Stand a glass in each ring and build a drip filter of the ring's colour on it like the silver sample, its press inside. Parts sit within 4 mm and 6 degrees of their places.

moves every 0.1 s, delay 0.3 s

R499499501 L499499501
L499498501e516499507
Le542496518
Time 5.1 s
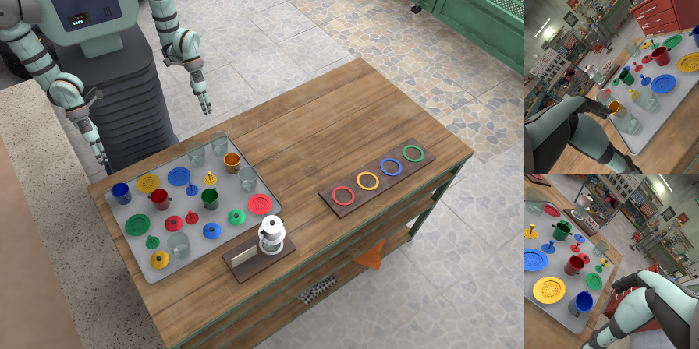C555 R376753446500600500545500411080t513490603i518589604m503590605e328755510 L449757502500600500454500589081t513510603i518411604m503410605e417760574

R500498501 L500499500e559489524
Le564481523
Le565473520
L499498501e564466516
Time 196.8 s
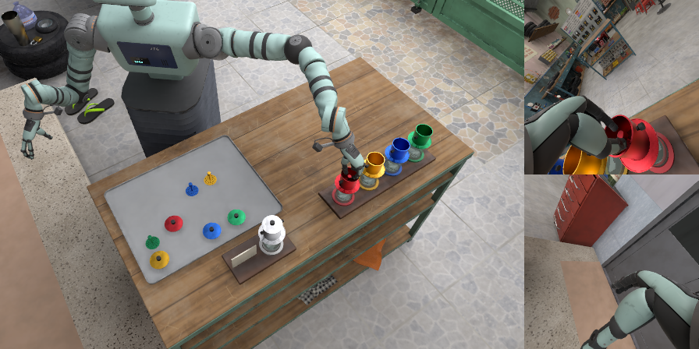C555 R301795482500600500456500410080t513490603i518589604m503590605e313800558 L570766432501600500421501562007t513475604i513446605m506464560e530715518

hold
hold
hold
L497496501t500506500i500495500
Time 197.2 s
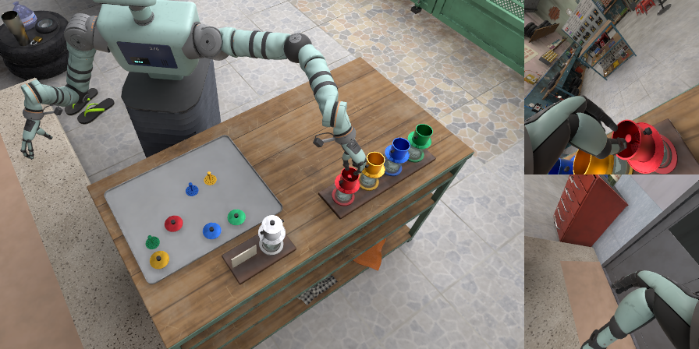C555 R301795483500600500456500410080t513490603i518589604m503590605e313800558 L570761432501600500421501562007t513475604i513446606m505464562e530713519

L493494500500501501500i500494500
L480494496500504501500t500505500
L465496492500507501500
L451500488500509501500
L442504486500511500500
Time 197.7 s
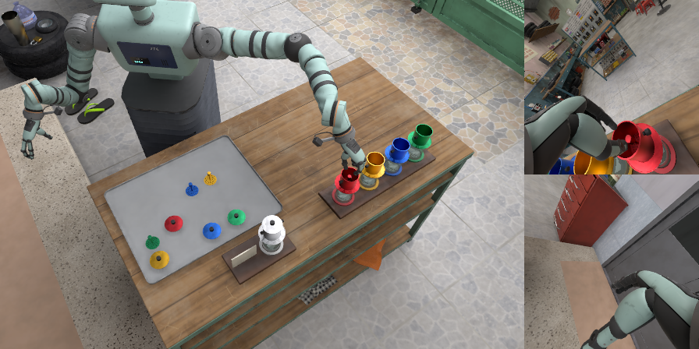C555 R301795482500600500456500410080t513490603i518589604m503590605e313800558 L569760432501600500422501562013t513479605i513443605m506464563e530713519

L438507485500512500500
L437508484500512501500
L437508484500512501500
L438509485500512501500
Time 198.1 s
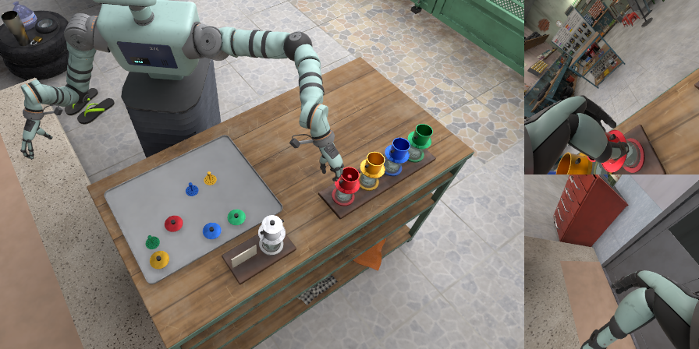C555 R301795483500600500456500410080t513490603i518589604m503590605e313800558 L550761427501600500431500572016t512480605i513440606m506464563e530713519

L438508485500512501500
L438508485500512500500
L437508484500512500500e485514472
L438508484500512501500
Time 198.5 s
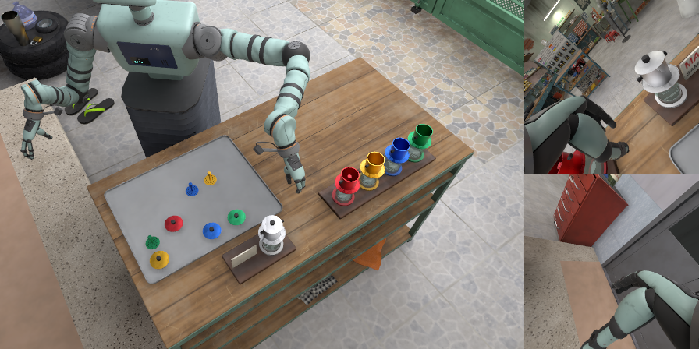C555 R301795482500600500456500410080t513490603i518589604m503590605e313800558 L522765419500600500445500583016t512481605i513440606m506464563e528717512

L438508485499512501500
L438508485499512500500
L438508485500512500500
L438509485500512501500
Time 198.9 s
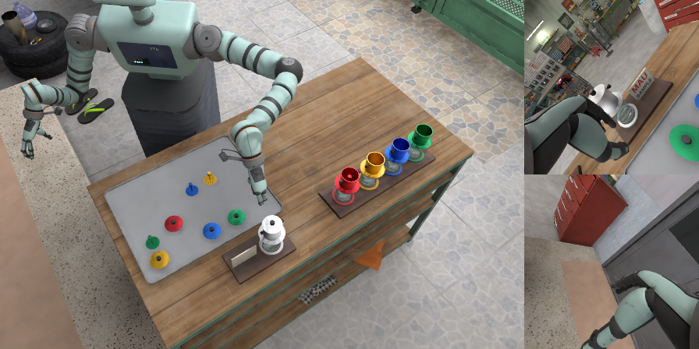C555 R301795482500600500456500410080t513490603i518589604m503590605e313800558 L495770412500600501461499592016t512481605i513440606m506464563e521724499

L438509485499512501500
L438508485499512500500
L439508485499512500500
L439508485499512500500
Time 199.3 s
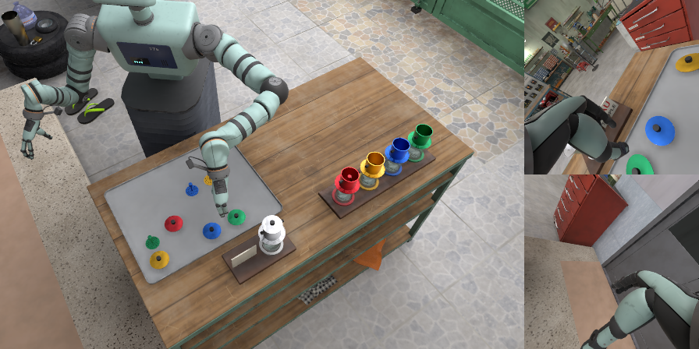C555 R301795482500600500456500410080t513490603i518589604m503590605e313800558 L467774405500600501478499598016t512481605i513440606m506464563e509731486

L439508485499512501500
L441509485499512501500
L449510487499510500500
L460510490499508500500
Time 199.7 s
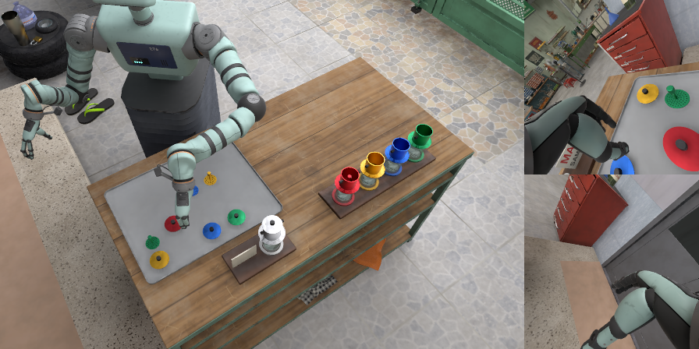C555 R301795482500600500456500410080t513490603i518589604m503590605e313800558 L440779397501600501497499600016t512481605i513440606m506464563e491737475

L477508495499505501500
L492505498
L499502500
hold
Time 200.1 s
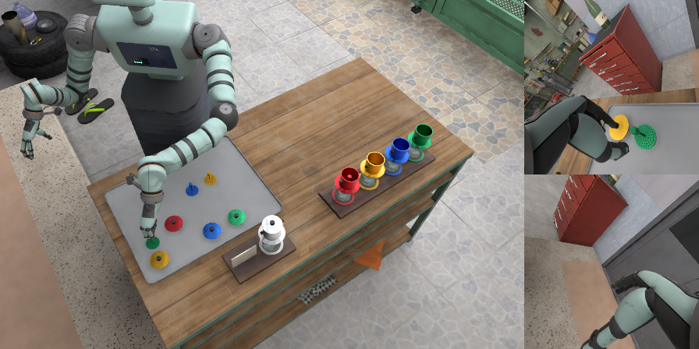C555 R301795482500600500456500410080t513490603i518589604m503590605e313800558 L417783391501600501512499599016t512481605i513440606m506464563e470740469

hold
hold
hold
hold
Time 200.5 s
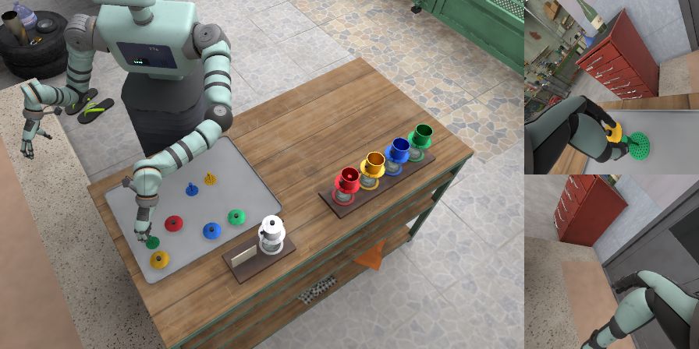C555 R301795483500600500456500410080t513490603i518589604m503590605e313800558 L414785390500600500514500599016t512481605i513440606m506464563e468741469

L503499501
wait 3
L501500502t500494500i500506500
L501502502
L501507501i500506500
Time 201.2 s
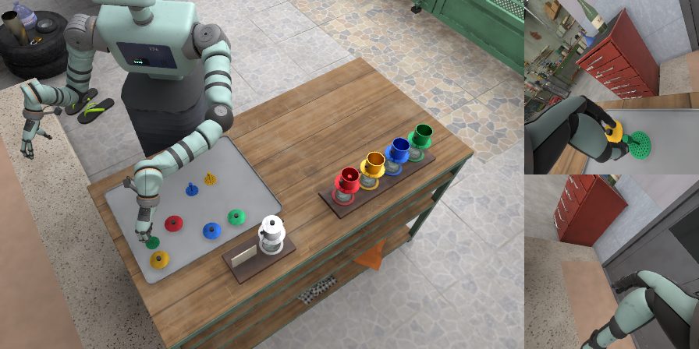C555 R301795483500600500456500410080t513490603i518589604m503590605e313800558 L415785390500600500514500599016t512481605i513440606m506464563e468741469

L501511501t500496500i500506500e497503500
L501509501t500496500i501506500
L501505501t500496500i501506500
Lt500495500i501507500
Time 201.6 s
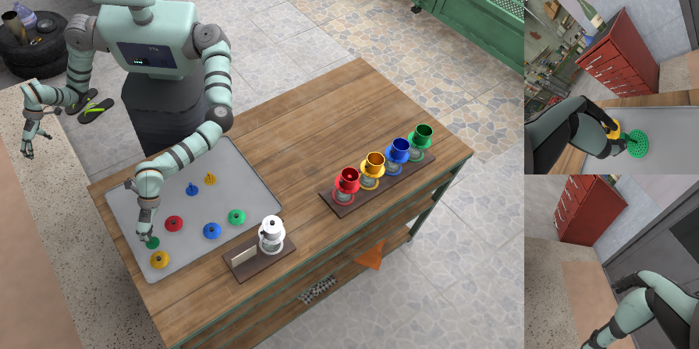C555 R301795483500600500456500410080t513490603i518589604m503590605e313800558 L415788390500600500514500599008t513475605i513446606m506464563e468742469

Lt500497499i500504499m500500499
Lt501493497i501508496m500500498
Lt501489496i502512494m500500497
Lm500500497
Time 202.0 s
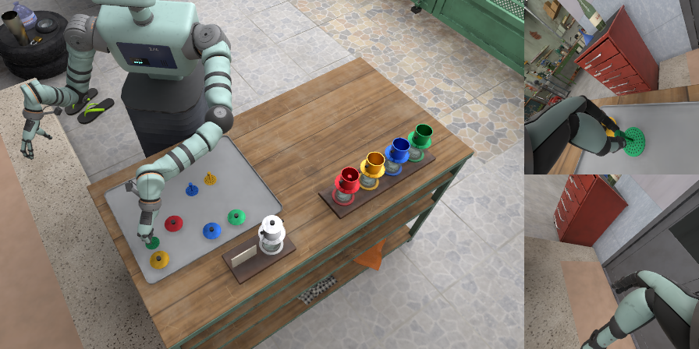C555 R301795483500600500456500410080t513490603i518589604m503590605e313800558 L415791390500600500514500599003t512472605i513450607m506464563e468743469

Lt501487497i502512496m500500497
Lm500500497
hold
Li502513495m500500497
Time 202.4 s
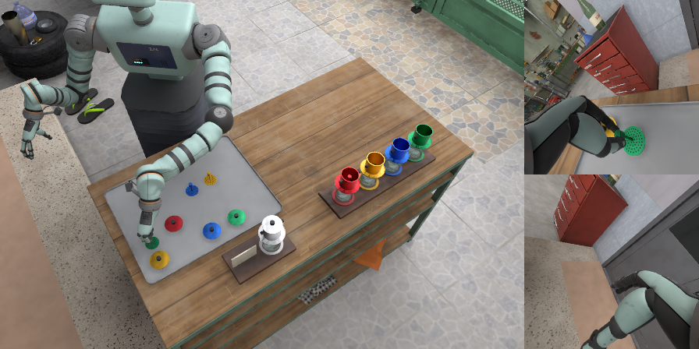C555 R301795482500600500456500410080t513490603i518589604m503590605e313800558 L415791390500600500514500599002t512472604i513452605m506463559e468743469

L501494501
L501489502
L501480502t502488496m500500498
L500474501
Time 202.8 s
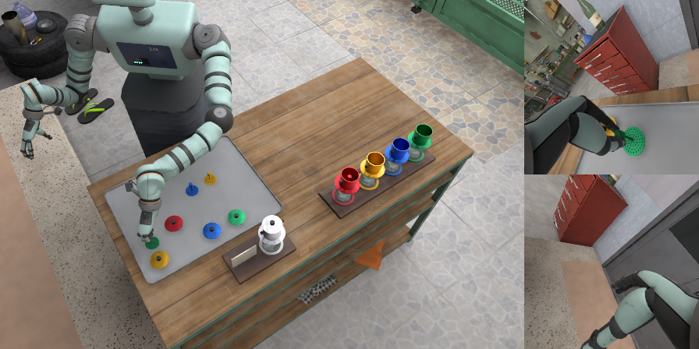C555 R301795483500600500456500410080t513490603i518589604m503590605e313800558 L415791390500600500514500599001t512471605i513452606m506463556e468743469

L500478501
L501486501m500499499
L501493502
hold
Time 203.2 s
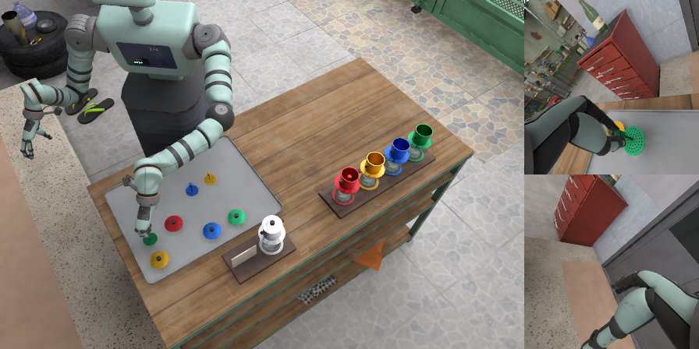C555 R301795483500600500456500410080t513490603i518589604m503590605e313800558 L415782390500600500514500599002t513472605i513452606m506463554e469740469

hold
hold
B498502500
B492510500
B484520500
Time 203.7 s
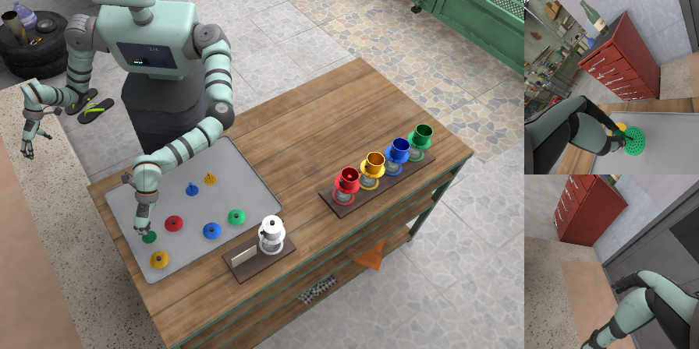C555 R301795482500600500456500410080t513490603i518589604m503590605e313800558 L415780390500600500514500599002t513472605i513452606m506462553e469738469

B476529500
B469537500
B464543500
B462547500
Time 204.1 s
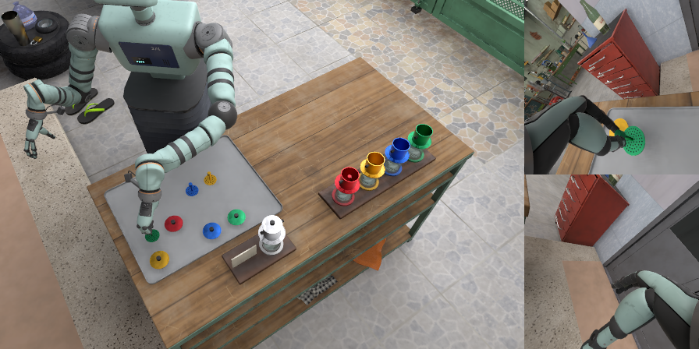C555 R305796485501600501456501410080t513490603i518589604m503590605e317801561 L419781393501600500514500599002t513472605i513452606m506462553e475738472

B462547500
B463545500
B467541500
B472534500
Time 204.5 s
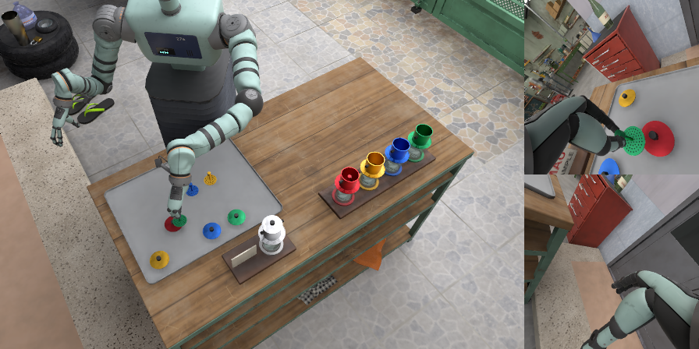C555 R326795499500600500456500410080t513490603i518589604m503590605e337800574 L440780407500600500514500599002t513472605i513452606m506462553e494738485

B479525500
B487515500
hold
hold
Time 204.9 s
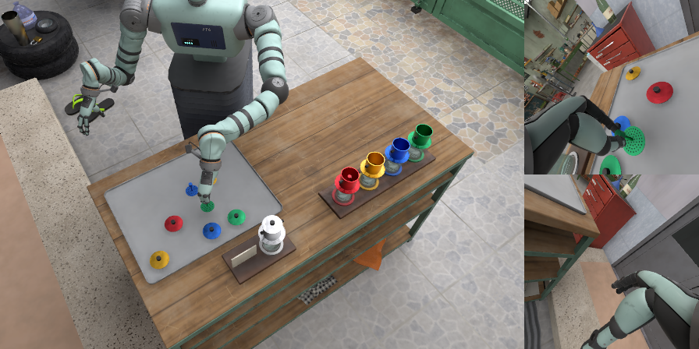C555 R346794511500600500456500410080t513490603i518589604m503590605e357800586 L460780419499600500514500599002t513472605i513452606m506462553e513738497

hold
hold
hold
L502497502
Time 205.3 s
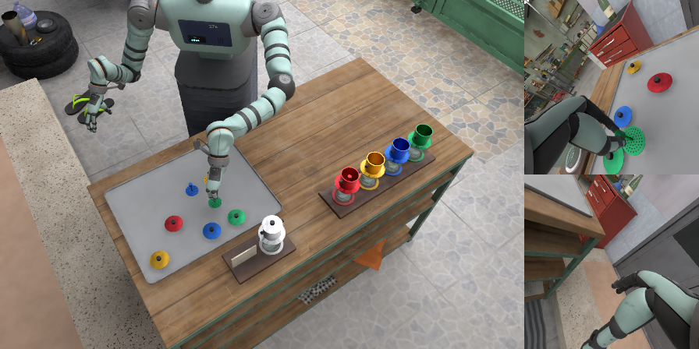C555 R349795513500600500456500410080t513490603i518589604m503590605e361800589 L463780421500600500514500599002t513472605i513452606m506462553e517738500

hold
hold
hold
hold
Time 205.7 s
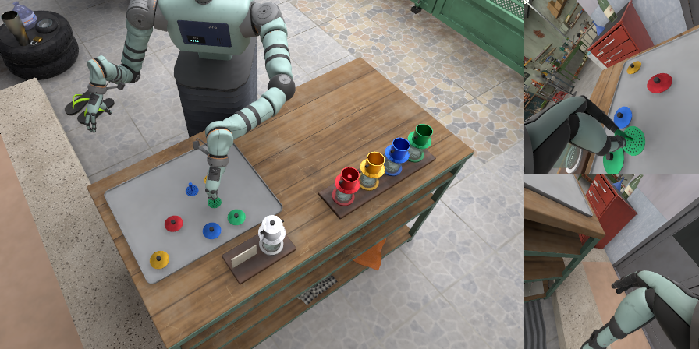C555 R349795514500600500456500410080t513490603i518589604m503590605e361800589 L463780422500600500514500599002t513472605i513452606m506462553e517738500

L503495502
L508492504500499500500
L521487508500496500500
L536484513500493500500
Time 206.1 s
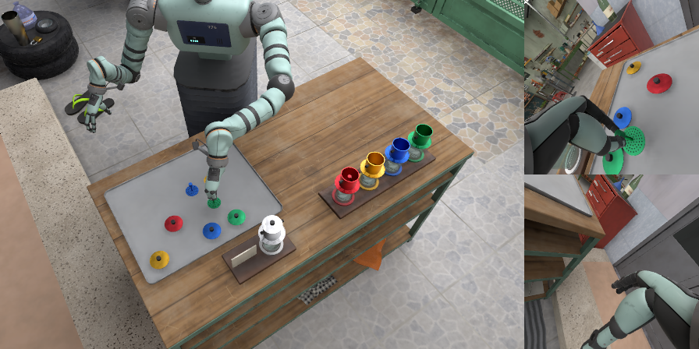C555 R349795513500600500456500410080t513490603i518589604m503590605e361800589 L463780421500600500514500599002t513472605i513452606m506462553e517738500

L550483517500490500500
L560483520500488500500
L565484521501487500500
L565484521501487501500
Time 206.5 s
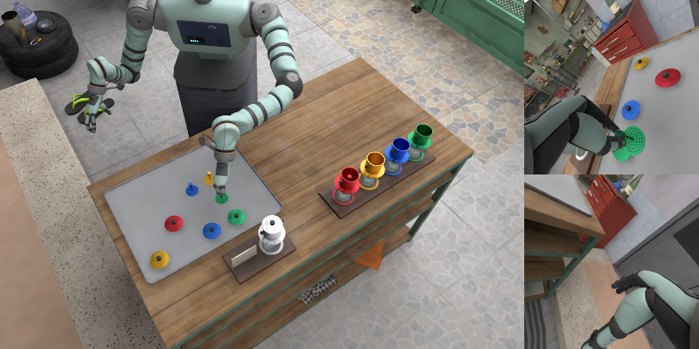C555 R349795513500600500456500410080t513490603i518589604m503590605e361800589 L472776424500600500508500600002t513472605i513452606m506462553e527737501

L565484522501487500500
L565484522501487500500e539482529
L564484521501487500500e535480531
L564484521501487500500
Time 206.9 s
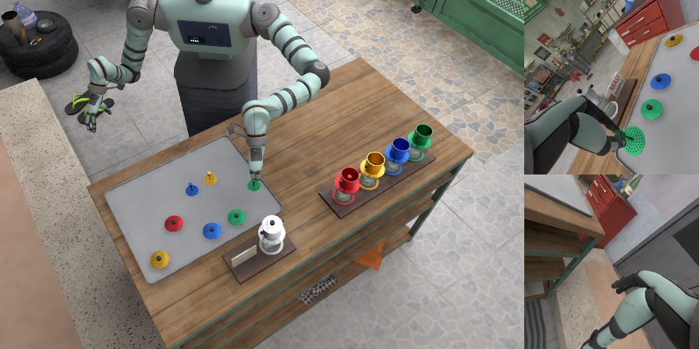C555 R349795514500600500456500410080t513490603i518589604m503590605e361800589 L499769433499600499489501599002t513472605i513452606m506462553e549733510

L565484522501487500500
L565484522501487499500
L564484521501487499500
L564484521501487500500
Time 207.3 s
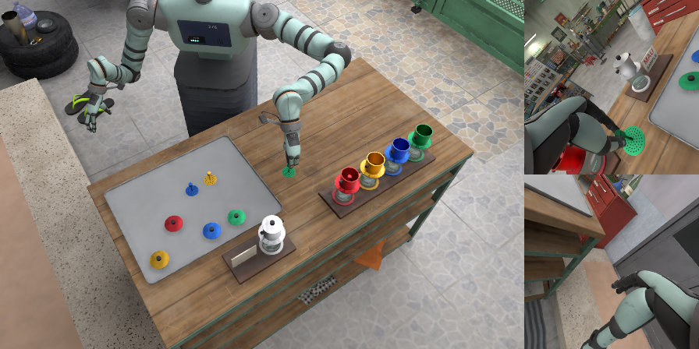C555 R349795514500600500456500410080t513490603i518589604m503590605e361800589 L527763442499600499470501595002t513472605i513452606m506462553e566724525

L564484521501487500500
L564484521500487499500
L563486522500487499500
L563488522500487500500
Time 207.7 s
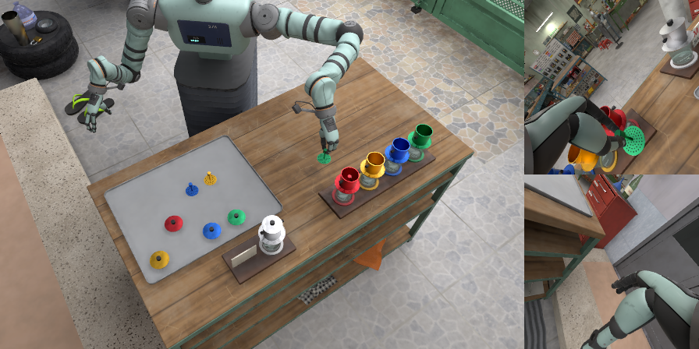C555 R349795513500600500456500410080t513490603i518589604m503590605e361800589 L556757451499600500452500588002t513472605i513452606m506462553e575716541

L564491521500487500500
L564494521500487499500
L564496522500487499500
L564498522500487499500
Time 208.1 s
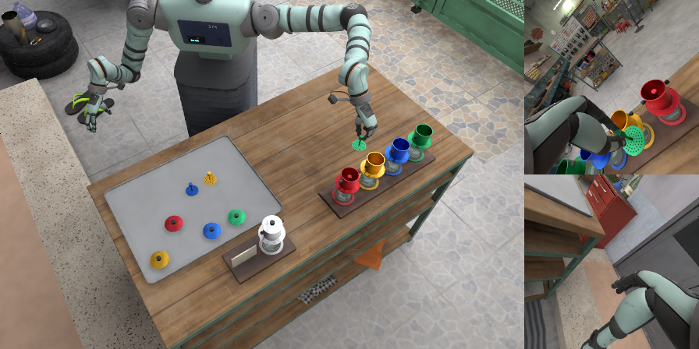C555 R349795514500600500456500410080t513490603i518589604m503590605e361800589 L584751460499600500436500577002t513472605i513452606m506462553e578708553

L564498522500487499500
L562499521500488499500
L553502518500489499500i502511496m500500499
L542504514501491499500
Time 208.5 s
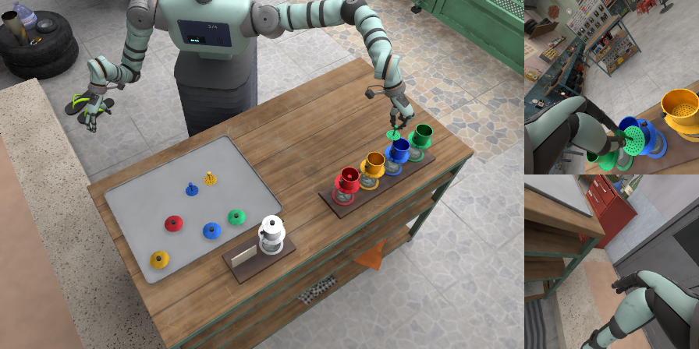C555 R349795513500600500456500410080t513490603i518589604m503590605e361800589 L613750469499600500422500562002t513472605i513452606m506462553e578706557

L525504509501495499500
L510503504500497499500
L502501502
L499499501500500499500
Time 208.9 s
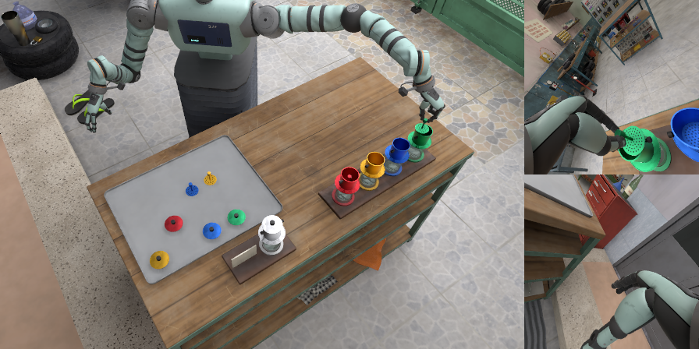C555 R349795513500600500456500410080t513490603i518589604m503590605e361800589 L637751477499600500413499549002t513472605i513452606m506462553e579711552

hold
hold
hold
hold
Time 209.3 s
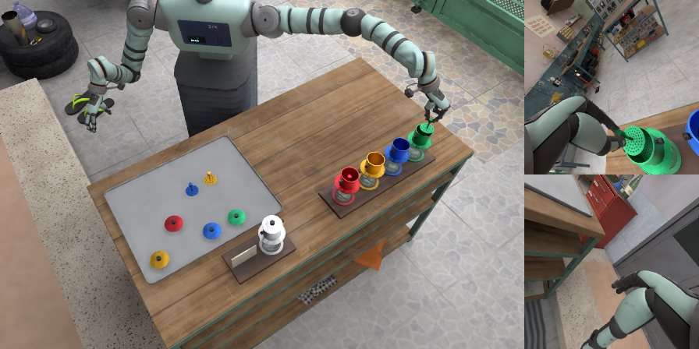C555 R349795513500600500456500410080t513490603i518589604m503590605e361800589 L640753478500600500412500547002t513471605i513452606m506462552e578713551

L497498502
hold
L498497501
hold
hold
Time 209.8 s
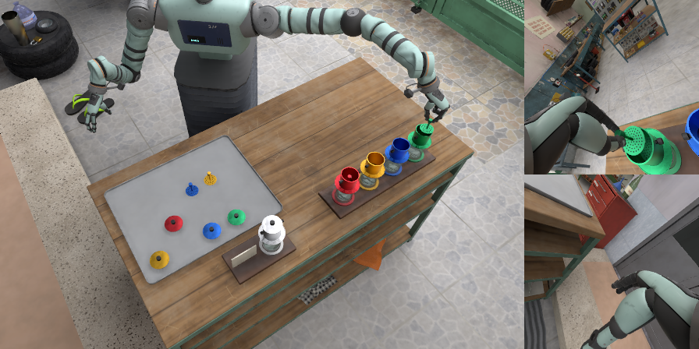C555 R349795513500600500456500410080t513490603i518589604m503590605e361800589 L640753478500600500412500547002t513471605i513452606m506462552e578712551

L499499502500500501500
L499501502501500501500
L499508502502500502500
L499514502
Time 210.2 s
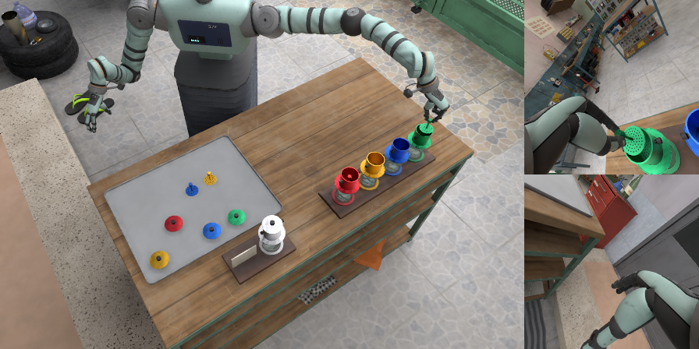C555 R349795513500600500456500410080t513490603i518589604m503590605e361800589 L640753477500600500412500547002t513471605i513452606m506462552e578712551

L500520502501500501500
L499523502
L499520502
L499515502
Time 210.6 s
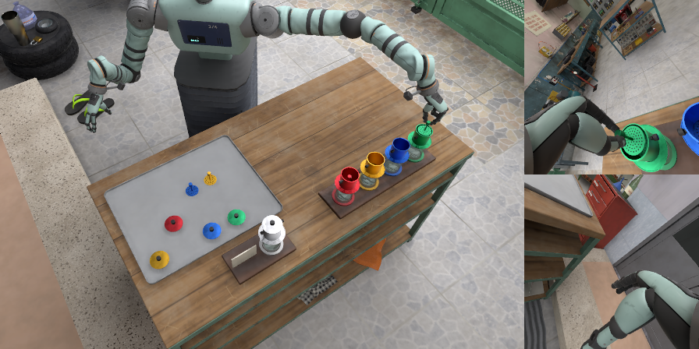C555 R349795513500600500456500410080t513490603i518589604m503590605e361800589 L639757478497600502412496547002t513471605i513452606m506462552e578714550

L499509501
L499504501
hold
hold
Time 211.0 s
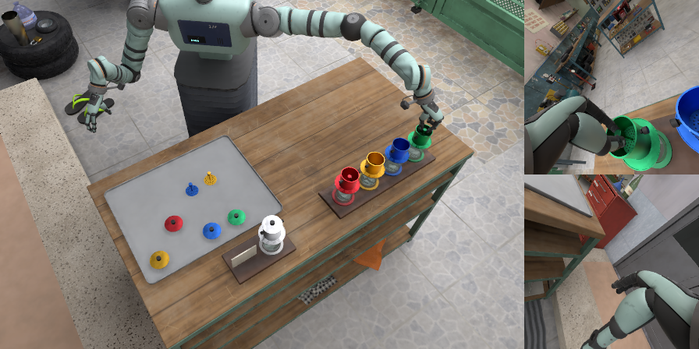C555 R349795513500600500456500410080t513490603i518589604m503590605e361800589 L640766478497600503412496547002t513471605i513452606m506462552e579716550

hold
Lt503488496
Lt502491497i501509497
Lt500497499i500503499
Lt499501500i500499500
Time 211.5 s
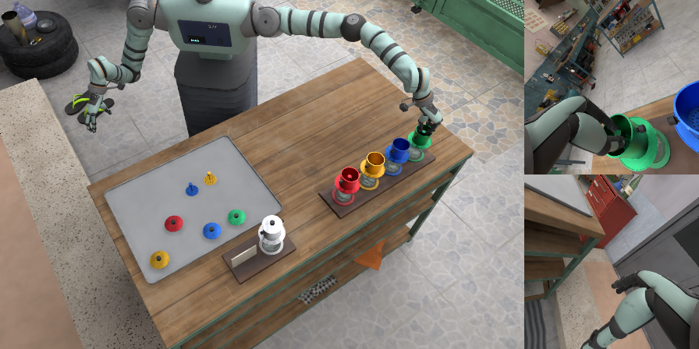C555 R349795513500600500456500410080t513490603i518589604m503590605e361800589 L640768478497600503412496547002t513471605i513452606m506462552e579717550

Lt499501500i500499500
Lt500502500i500499500
Lt500502500i500498500
Lt500504500i500496500
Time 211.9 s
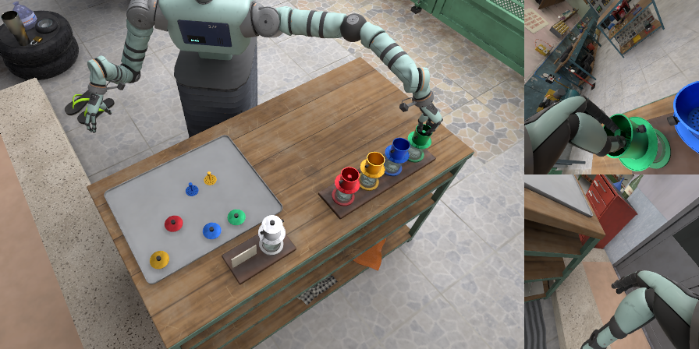C555 R349795513500600500456500410080t513490603i518589604m503590605e361800589 L640768478497600503412496547004t513472605i513450606m506462552e579717550

Lt500502500m500500502
Lm500501504
hold
Li499498500
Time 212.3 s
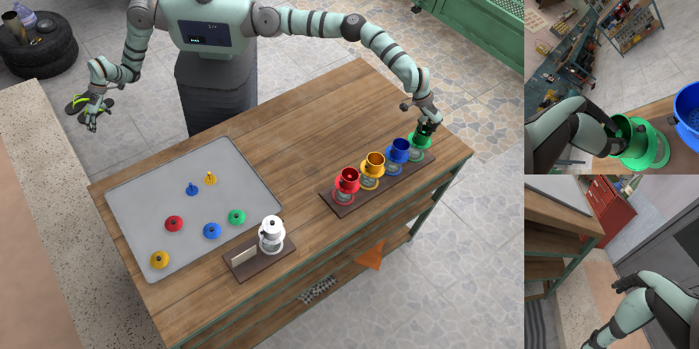C555 R349795513500600500456500410080t513490603i518589604m503590605e361800589 L640768478497600503412496547007t513475605i513448606m506462552e579717550

Li499498499m500500502
hold
L499495501
L499492501
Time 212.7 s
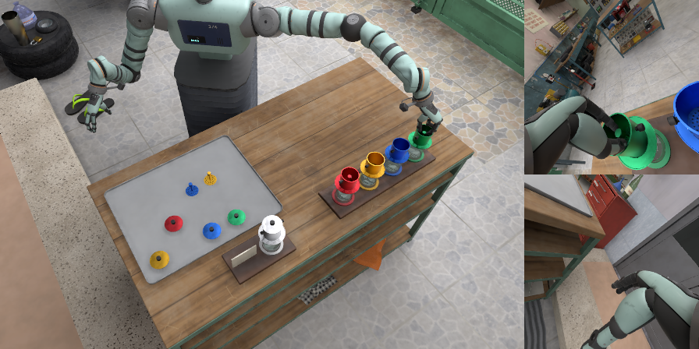C555 R349795513500600500456500410080t513490603i518589604m503590605e361800589 L640768478497600503412496547008t513475605i513447606m506463556e579717550

L499486502
L499482502i500500501m500500502
L499484501t500499500
L499489501i500501500
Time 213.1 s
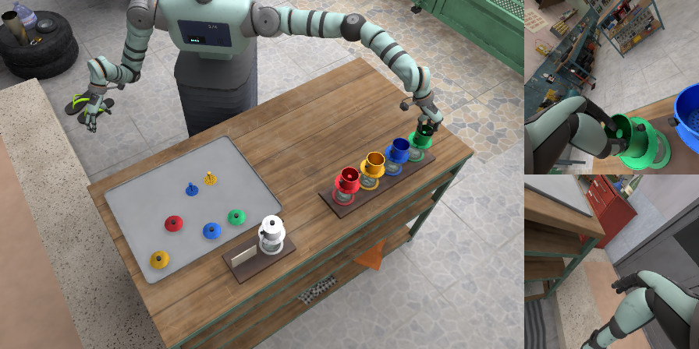C555 R349795513500600500456500410080t513490603i518589604m503590605e361800589 L640767478497600503412496547009t513476605i513445605m506463557e579717550

Lm499500502
hold
Li500501500m500500502
Lm500500502
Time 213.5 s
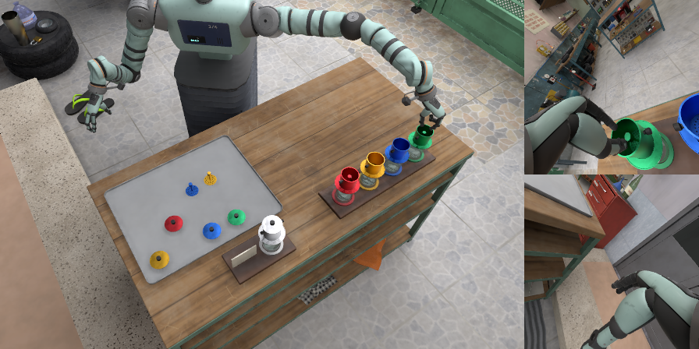C555 R349795514500600500456500410080t513490603i518589604m503590605e361800589 L640761478497600503412496547009t513475605i513445606m506463559e579715550

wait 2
L496495501499500499500t500505500i500495500
L491493500498501498500t500506500i500494500
L477492499498505498500
L462493497498508498500
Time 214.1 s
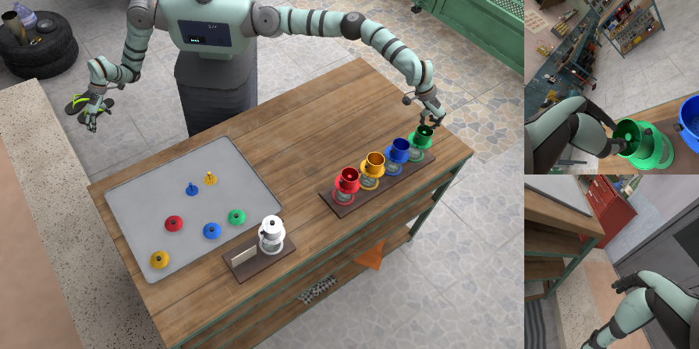C555 R349795513500600500456500410080t513490603i518589604m503590605e361800589 L640761478497600503412496547008t513475605i513446605m505464562e579715550

L447495494499511499500
L436499492500513500500
L432502491500514501500
L432504491500514501500
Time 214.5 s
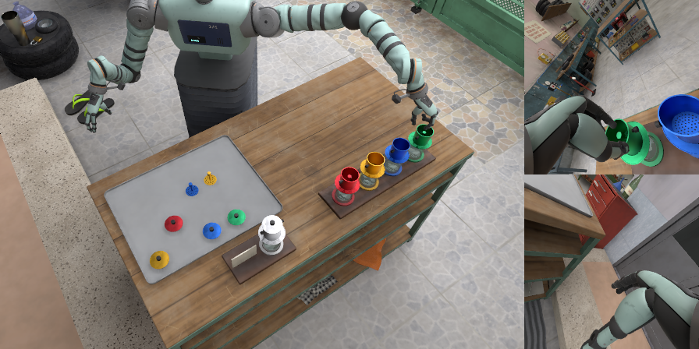C555 R349795514500600500456500410080t513490603i518589604m503590605e361800589 L630759477500600500415500553016t513480605i513441605m505463562e579708557

L432506491500514501500
L431507491500514501500
L431508490500514502500
L432508490500514502500
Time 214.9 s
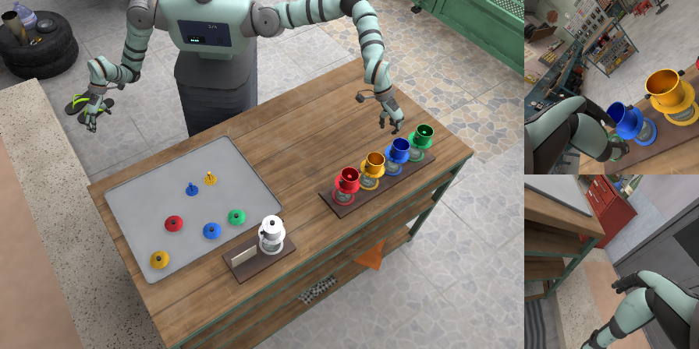C555 R349795513500600500456500410080t513490603i518589604m503590605e361800589 L602760473501600500427501569016t513481605i513440605m505463562e578701562

L432509491500514501500
L432509491500514501500e500523474
L432508490500514501500e497524469
L432508490500514500500
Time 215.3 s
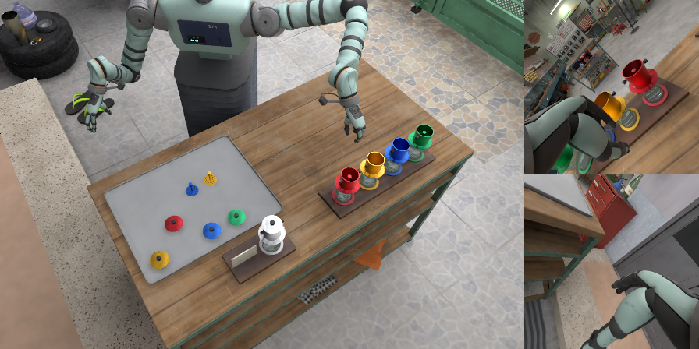C555 R349795513500600500456500410080t513490603i518589604m503590605e361800589 L572764468501600500443500582016t513481605i513440605m505463562e578705559

L433509492500514500500
L434509492500514501500
L433509491500514501500
L433509491499514500500
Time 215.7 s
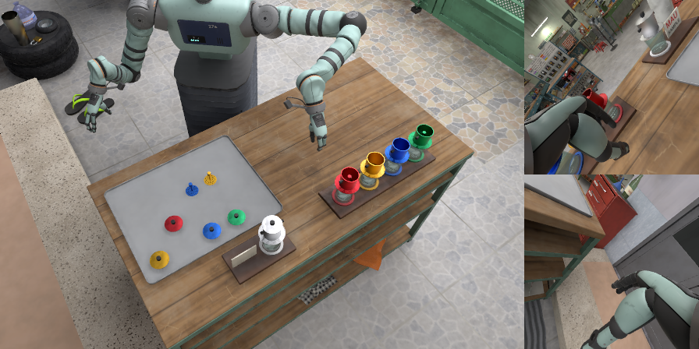C555 R349795513500600500456500410080t513490603i518589604m503590605e361800589 L543769463501600500461500592016t513481605i513440605m505463562e577715546

L433509491499514500500
L434508491500514501500e465521462
L434508492500514501500
L434509492499514501500
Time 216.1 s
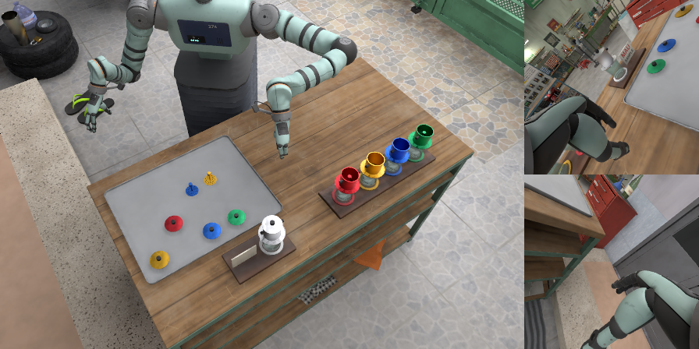C555 R349795513500600500456500410080t513490603i518589604m503590605e361800589 L513774459501600500482500598016t513481605i513440605m505463562e568728528

L434509491499513501500
L436509491500513500500
L445511493500512500500
L457511495499509501500
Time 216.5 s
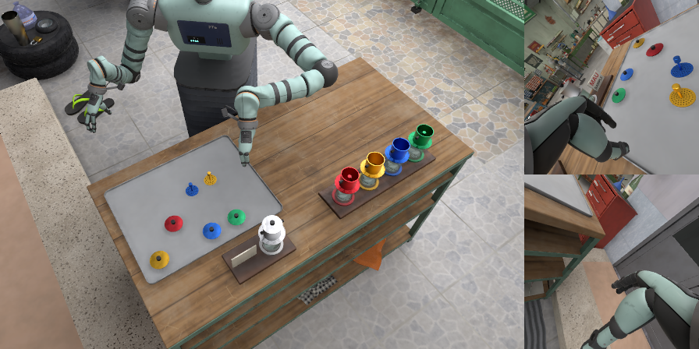C555 R349795513500600500456500410080t513490603i518589604m503590605e361801589 L483778455500600500503500600016t513481605i513440605m505463562e551737512

L475508497499505501500
L490505499499503501500
hold
hold
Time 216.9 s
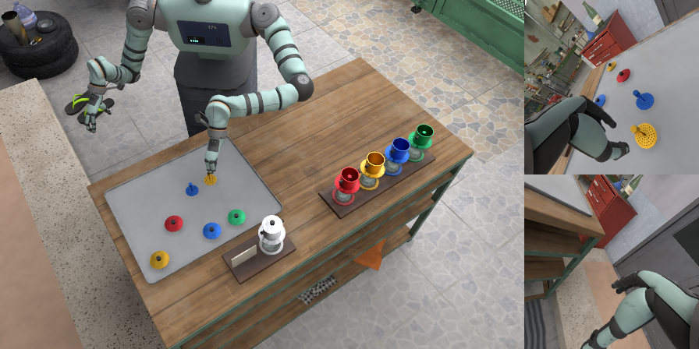C555 R349795513500600500456500410080t513490603i518589604m503590605e361801589 L459783451501600501520499598016t513481605i513440605m505463562e532743504

hold
L501499501
hold
hold
